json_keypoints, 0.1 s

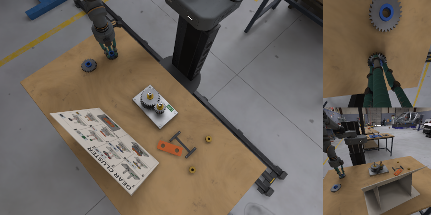R 470 -155 27, 0 0 -100, 64 -77 0, 33. Base. Camera 719 495 953, -24 -22 -94, -74 67 3
{"arm": {"points": [470.6, -155.3, 147.5, 453.3, -134.4, 27.6, 487.4, -175.5, 27.4]}, "base": [0.0, 0.0, 0.000]}

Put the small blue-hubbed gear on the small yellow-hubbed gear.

{"arm": {"points": [470.6, -154.3, 173.5, 456.1, -136.9, 53.5, 484.5, -171.0, 53.4]}, "base": [0.0, -0.2, 0.000]}
